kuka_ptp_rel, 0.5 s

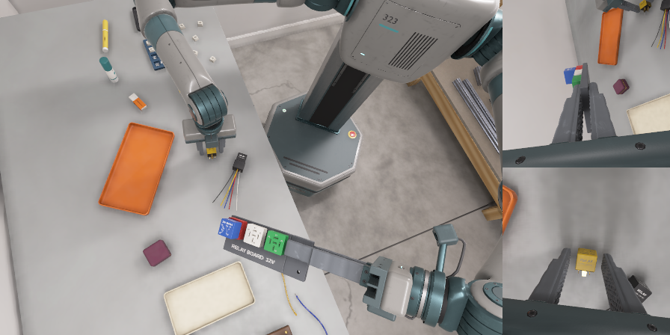R joints 84 68 -86 119 87 -89 21, 502 -390 877, 0 0 -100, -49 87 0, 46. L joints 95 8 -65 53 -56 72 -120, 737 -143 1216, -6 -87 -49, -29 48 -83, 10. Torso joints 650. Camera 799 -249 1701, -33 -1 -95, -32 94 10

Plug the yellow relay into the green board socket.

R: PTP_REL {A1 -0.51, A2 -0.08, A3 -0.11, A4 -0.18, A5 -0.45, A6 0.42, A7 -0.07}
L: GRIP(0.1)
